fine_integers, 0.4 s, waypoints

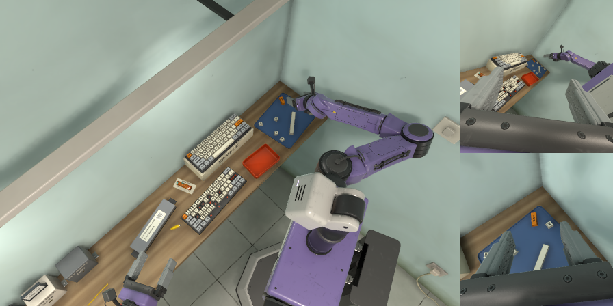R 283 -634 148, 50 -52 -69, -72 -70 0, 68. L 432 206 385, 7 -99 -14, -90 -13 41, 94. Base. Camera 157 264 1376, 20 -40 -89, -91 -41 -3
28269,-63391,14800,24306,-10298,10370,6793,43196,20650,38468,15447,-9166,8938,9400,0,0,0

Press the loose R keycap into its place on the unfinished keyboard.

22151,-67667,9103,22930,-11948,9968,5443,43194,20640,38470,15449,-9163,8946,9400,3,0,3
